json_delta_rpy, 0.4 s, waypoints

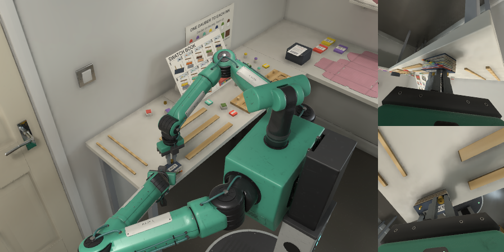R 488 29 852, -1 0 -100, -34 -94 0, 16. L 464 99 854, 42 -68 -60, 85 53 0, 4. Base. Camera -232 839 2055, 45 -58 -68, -79 -61 0

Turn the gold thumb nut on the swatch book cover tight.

{"right": {"position": {"x": 0.8, "y": -0.4, "z": 0.2}, "rotation": {"roll": -0.1, "pitch": 0.0, "yaw": -20.1}, "grip": 0.09}, "left": {"position": {"x": 0.2, "y": 0.3, "z": -5.7}, "rotation": {"roll": 0.6, "pitch": 0.6, "yaw": 0.2}, "grip": 0.06}, "base": {"forward": 0.2, "left": -0.1, "turn_left": 0.0}}
